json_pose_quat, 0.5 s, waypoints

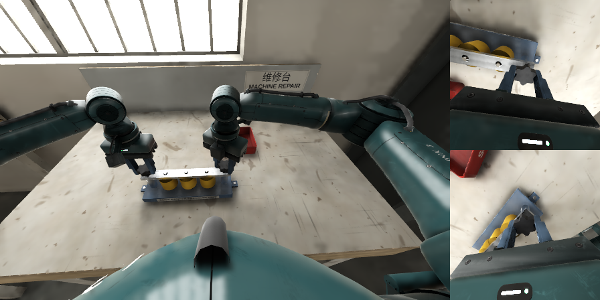R 404 -20 105, 0 2 -100, -57 -82 -2, 37. L 405 220 107, -1 0 -100, 3 100 0, 37. Base. Head -3 45. Camera 111 -5 467, 71 -4 -70, -6 -100 0
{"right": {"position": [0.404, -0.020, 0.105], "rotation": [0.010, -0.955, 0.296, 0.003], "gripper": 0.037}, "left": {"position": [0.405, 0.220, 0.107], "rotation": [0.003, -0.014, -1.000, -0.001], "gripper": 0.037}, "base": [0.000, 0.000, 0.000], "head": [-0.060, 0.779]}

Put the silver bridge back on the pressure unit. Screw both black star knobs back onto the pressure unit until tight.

{"right": {"position": [0.406, -0.021, 0.105], "rotation": [0.002, -0.663, 0.749, 0.010], "gripper": 0.000}, "left": {"rotation": [0.000, -0.523, -0.852, 0.002], "gripper": 0.000}, "head": [-0.070, 0.777]}
